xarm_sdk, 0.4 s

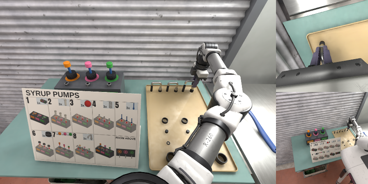R 852 -327 61, 0 0 -100, -100 -1 0, 11. Base. Camera 253 1 566, 72 2 -69, 2 -100 0
arm.set_servo_cartesian([852.4, -327.1, 61.3, -179.8, 0.3, -89.6])
arm.set_gripper_position(85)
base.move(0.0, 0.0, 0.0)

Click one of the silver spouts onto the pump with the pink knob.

arm.set_servo_cartesian([842.7, -269.8, 117.8, -179.9, 0.2, -81.0])
arm.set_gripper_position(0)
base.move(0.0, 0.2, 0.0)
